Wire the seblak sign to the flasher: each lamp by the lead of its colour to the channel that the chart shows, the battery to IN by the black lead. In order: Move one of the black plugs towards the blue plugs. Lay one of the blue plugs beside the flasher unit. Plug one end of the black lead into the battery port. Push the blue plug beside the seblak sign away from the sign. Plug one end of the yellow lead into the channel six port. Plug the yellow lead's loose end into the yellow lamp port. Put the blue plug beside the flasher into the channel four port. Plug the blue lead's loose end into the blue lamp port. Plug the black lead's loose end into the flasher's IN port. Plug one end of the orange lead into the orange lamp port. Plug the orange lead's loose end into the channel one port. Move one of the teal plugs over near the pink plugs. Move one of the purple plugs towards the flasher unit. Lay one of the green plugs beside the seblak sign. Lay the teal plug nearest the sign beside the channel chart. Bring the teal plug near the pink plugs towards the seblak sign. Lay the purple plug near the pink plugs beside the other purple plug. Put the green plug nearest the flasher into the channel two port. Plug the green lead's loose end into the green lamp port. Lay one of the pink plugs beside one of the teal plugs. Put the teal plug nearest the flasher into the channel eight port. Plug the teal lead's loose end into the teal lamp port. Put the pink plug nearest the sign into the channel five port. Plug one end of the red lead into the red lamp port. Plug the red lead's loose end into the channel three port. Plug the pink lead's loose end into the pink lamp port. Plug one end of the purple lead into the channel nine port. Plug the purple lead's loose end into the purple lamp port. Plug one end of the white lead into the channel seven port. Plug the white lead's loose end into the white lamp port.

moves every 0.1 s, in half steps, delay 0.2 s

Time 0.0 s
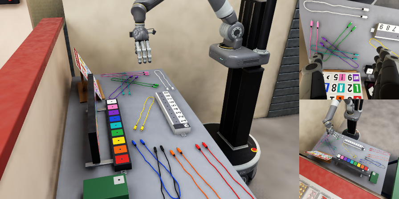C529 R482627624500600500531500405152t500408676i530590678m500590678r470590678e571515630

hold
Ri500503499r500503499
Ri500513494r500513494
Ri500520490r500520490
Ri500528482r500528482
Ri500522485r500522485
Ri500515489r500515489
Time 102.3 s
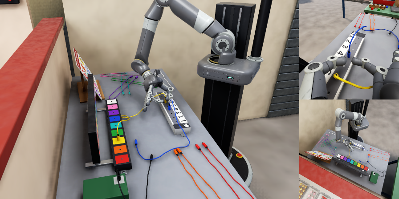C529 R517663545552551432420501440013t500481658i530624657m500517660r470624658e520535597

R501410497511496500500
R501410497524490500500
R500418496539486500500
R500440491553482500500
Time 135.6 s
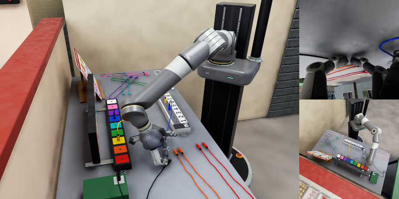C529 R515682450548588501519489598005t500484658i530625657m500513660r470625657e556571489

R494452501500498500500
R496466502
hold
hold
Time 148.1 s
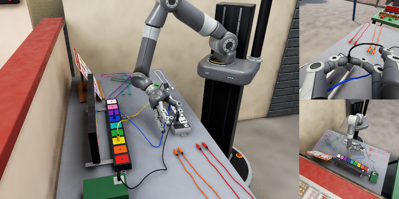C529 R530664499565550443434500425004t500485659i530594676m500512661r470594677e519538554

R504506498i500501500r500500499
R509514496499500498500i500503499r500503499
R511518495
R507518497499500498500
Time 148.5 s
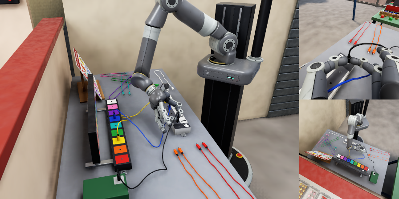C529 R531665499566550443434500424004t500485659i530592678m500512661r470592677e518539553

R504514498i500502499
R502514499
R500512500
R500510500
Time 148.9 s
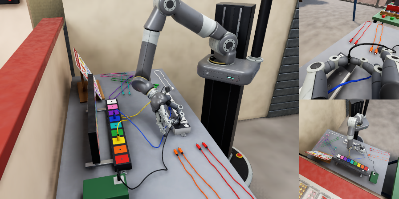C529 R532669498566549443435501424004t500485659i530593677m500512662r470594677e516542553

Rt500512492m500481488r500501499
Rt500514491m500478486
Rt500516490m500476484
Rt500517488m500473481
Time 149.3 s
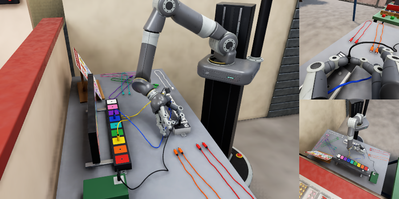C529 R532670498566549443434501424004t500485659i530594677m500512661r470594676e515543552

R498506501t500520486m500469477
R498512501t500521485m500468475
R498516501m500468476
R498520501
R498524501
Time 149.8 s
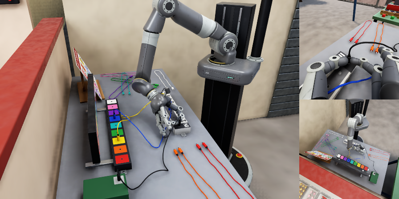C529 R532670499566548443434501425004t500485659i530594676m500512661r470595676e515544552

R498520501
hold
R500510500
R499506498
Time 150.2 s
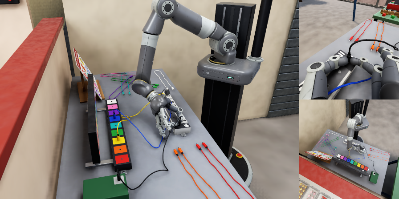C529 R532673499566549443434501424004t500485659i530594676m500512661r470595676e514545552

R499504498
hold
hold
hold
hold
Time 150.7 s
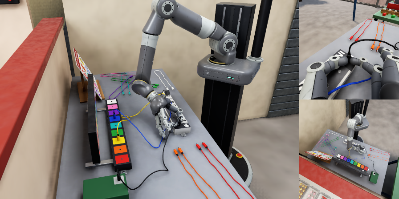C529 R531673499566549443434501424003t500485659i530594676m500512661r470595676e514545552

R501504497t500519487i500503498m500471479r500503499
Rt500511492i500515492m500483488r500513493
Rt500501497i500521488m500499497r500524486
R501502497t500497499i500523486m500505499r500521487
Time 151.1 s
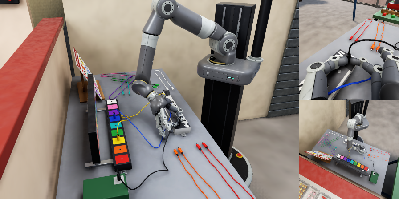C529 R531673499566549443434501424003t500485659i530598675m500511661r470598675e514545552

R503488497t500497498i500519487r500516489
R505472496t500496499m500506500r500510492
R509472491m500502500
R514482487t500499500
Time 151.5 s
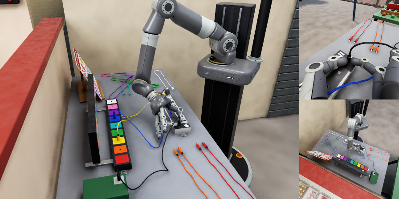C529 R532670498566549443434501425010t500482657i530623658m500516660r470621660e515543552

R509492490i500502498
Rt500501501
hold
hold
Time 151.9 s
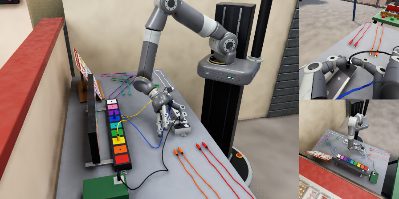C529 R534668496566549443434500424012t500481658i530623659m500517660r470624657e517541552

Rt500505500i500502498m500496500
hold
Rm500495500
Rt500499500m500495500
Rt500501499m500497499
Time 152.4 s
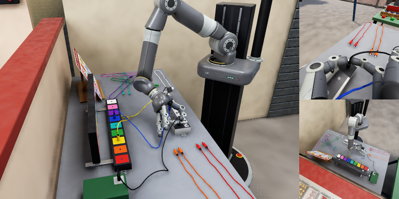C529 R534668496566549443434500424005t500485658i530622659m500513660r470624657e517541552

Rt500506496i500499500m500489494r500496504
Rt500512492i500496504m500483488r500493506
Rt500515491i500493506m500479486r500493506
Rt500514492i500493505m500480487r500492506
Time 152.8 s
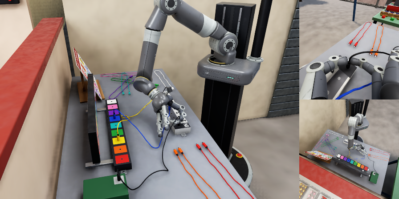C529 R534668496566549443434501424000t500486657i530619662m500510658r470621660e517541552

Rt500515492i500493505m500478486r500492506
Rt500516491i500493505m500476484r500492506
Rt500517490i500493505m500474482r500492505
Ri500494504r500492505
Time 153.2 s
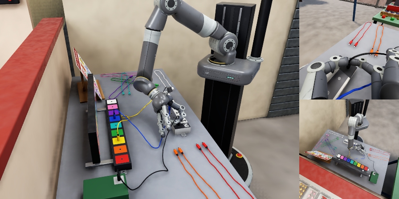C529 R534668496566549443434501424000t500488656i530611668m500509657r470612667e517541552

Ri500497502
Ri500500499m500476484r500493504
R500502500t500515491i500500499m500477484
R504504498i500499501
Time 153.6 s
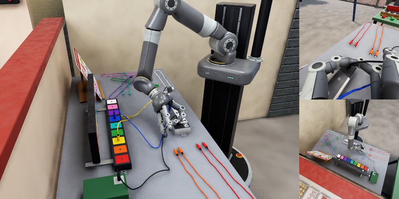C529 R534667496566549443434501424000t500491655i530606672m500505656r470604672e517541552

R508506499i500494503r500497501
R506510499m500476483r500497501
R502512499i500499500r500497501
R498514501t500514492i500497501m500479486r500495502
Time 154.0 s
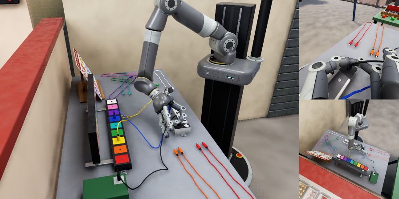C529 R535668496566549443434501424000t500491655i530601674m500506657r470599675e517541551

R498512501t500511495i500493503m500483490r500493503
R498508501t500508496m500487493r500493503
R500502500t500510494m500484490r500497501
R500494500t500513492i500497501m500481487r500501500
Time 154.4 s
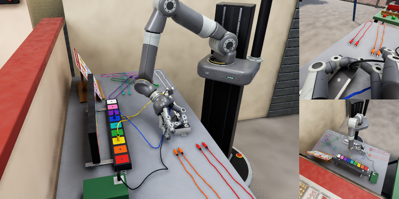C529 R535671496566549443435501424000t500490657i530595676m500507659r470592677e516543551

R500488500t500515491i500499500m500478485r500502499
R499490503r500502499
Ri500501499r500501499
R500498500
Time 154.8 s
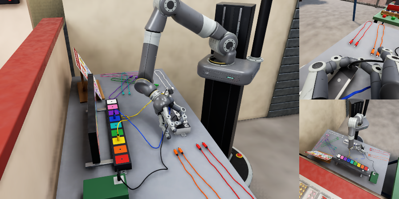C529 R535669496566549443434500424000t500490657i530593677m500507659r470593677e517542551

Ri500501500
R500500500t500513492m500480486
Rt500512493m500481488
R495502502m500481487
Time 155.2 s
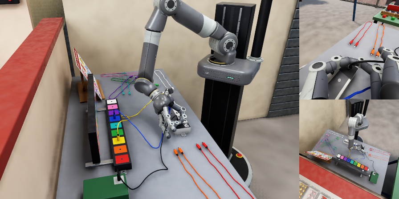C529 R535669496566549443434500424000t500490657i530594676m500507659r470594676e517542551

R488502508m500480487
R488506508t500514492m500479486
R494510505t500515490m500477483r500501500
R500512500t500517489m500474481
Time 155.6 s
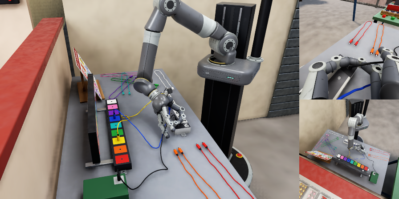C529 R533670497566549443434501424000t500490657i530594677m500507659r470594676e516543552

R499512498t500518488m500473480
Re499506492
R500502500
hold
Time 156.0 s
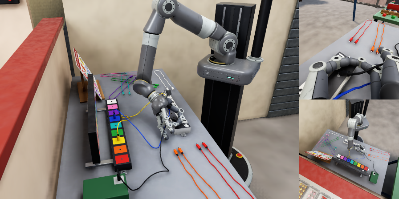C529 R533672497566549443435501424000t500491657i530594677m500507659r470595676e515545551

R500500500t500517488
R498496501t500513491i500505498m500478484r500504498
R500492500t500500497i500517491m500494494r500516491
R495486504t500488501i500521488m500510500r500522487
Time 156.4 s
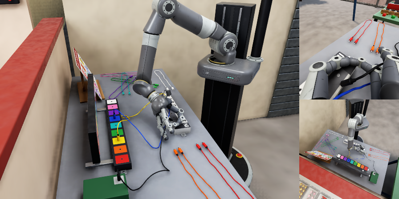C529 R533672497566549443434501424000t500491657i530595676m500507659r470595676e515544551

R490478511t500486501i500519488m500514501
R482474514i500515489r500515489
R482474514i500511491r500511491
R482474514
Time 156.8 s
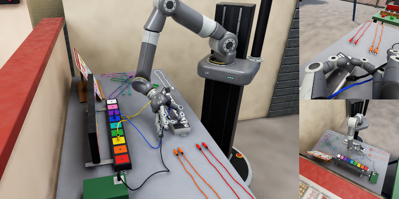C529 R531667499566549443434500425015t500479657i530617663m500518659r470617663e517541553

R482474514
R489480509
R497492503
hold
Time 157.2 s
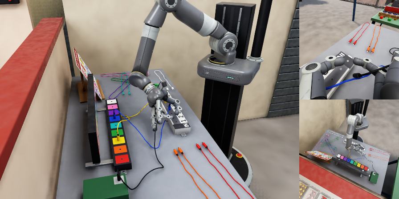C529 R527662502566549443434500425021t500477658i530624657m500521660r470624657e518538555

hold
hold
R500500500
hold
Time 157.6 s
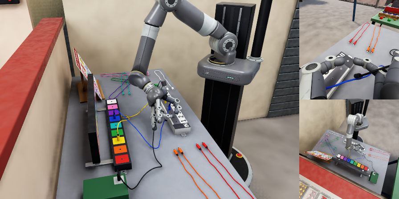C529 R527662502566549443434501424021t500476658i530624657m500521660r470624657e518538555

hold
hold
R495484502501496502500
R490468507502492504500
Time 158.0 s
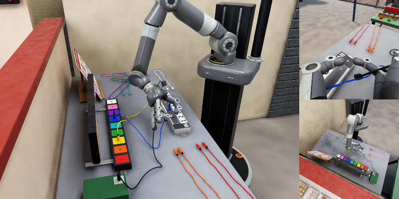C529 R527662502566549443435501424021t500476658i530624657m500521660r470624657e518538555

R488462508502492504500
R484466509502490504500
R471482519502482505500
R457496530505476506500
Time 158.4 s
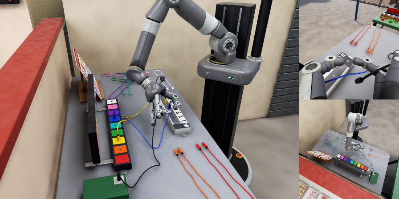C529 R524655504568552448439500420021t500476658i530624657m500521660r470625657e522532556

R449504534506474508500
R449506534504472509500
R452506535504472509500
R452508535506472508500
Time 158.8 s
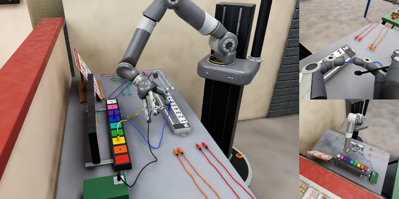C529 R514655511573558464456499410021t500476658i530624657m500521660r470625657e520536556

R455516537505474511500
R457524541504474514500
R459526545503474516500
R459526545503474516500
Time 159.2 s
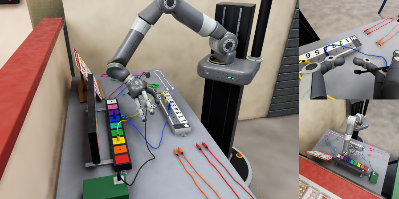C529 R504659521574565481475499403021t500476658i530624657m500521660r470625657e516541555

R460528544503474516500
R463526539504476514500
R478514523502486510500e499506487
R493504508
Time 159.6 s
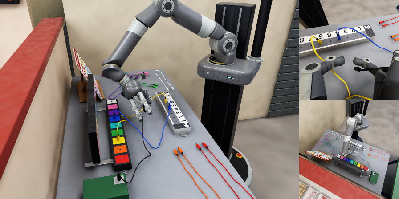C529 R495665531568573496494500400021t500476658i530624657m500521660r470625657e514544554

hold
hold
R499506498500498511500t500499500m500501500
R498508495500498520500t500491500m500510500
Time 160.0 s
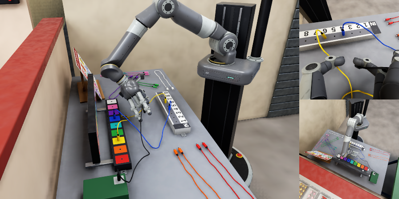C529 R494665532567574497496500400021t500476658i530624657m500521660r470625657e515544553

R499508492500498524500t500484504m500518507
R497508493500496524500t500481514m500520517
R498508495500496524500t500482517
R498508495500496524500m500510511
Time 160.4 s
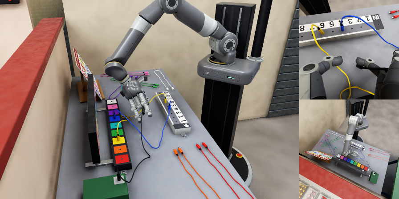C529 R493668530554584499499500400049t500464662i530624657m500536667r470625657e520537551

R498508495500496524500
R497510493498498525500
R497510493498498525500
R498508495500496524500t500500499
